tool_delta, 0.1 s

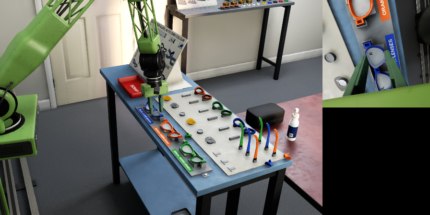R -15 822 1428, 8 98 -17, -92 0 -40, 36. Base. Camera 1705, 0 49 87, 100 -1 0

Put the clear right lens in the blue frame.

R499500504500500500494
